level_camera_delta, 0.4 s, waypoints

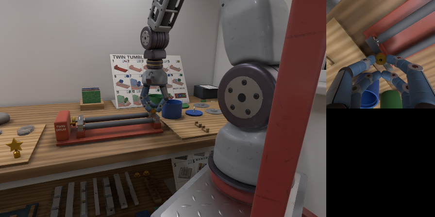R -26 209 728, 2 100 6, -99 0 17, 18, tips 18 -16 147, 18 18 147, -18 8 143, -18 -6 143. Base. Camera 290, 1 28 96, 100 -3 0

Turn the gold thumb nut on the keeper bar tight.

R512500491501602499485t500506498i500493498m500504502r500496502
